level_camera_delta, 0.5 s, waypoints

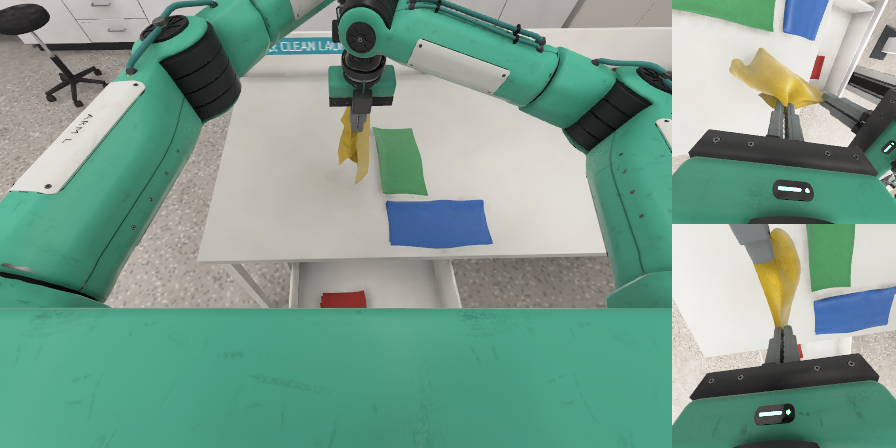R 43 399 461, 0 99 15, 100 0 2, 2. L 37 378 562, 0 92 -38, 2 -38 -92, 4. Base. Head 0 60. Camera 1492, 0 87 49, 100 0 0

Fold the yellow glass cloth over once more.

R469521505499501500498 L469527501501500499502 E500499
